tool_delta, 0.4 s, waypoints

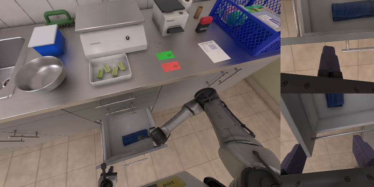R 98 752 21, 0 100 0, -26 0 97, 94. L -187 781 -176, -4 90 44, 100 3 2, 0. Base. Head -15 64. Camera 1266, 0 90 44, 100 0 0

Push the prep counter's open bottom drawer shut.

R500500500500500500500 L446484498510514475501
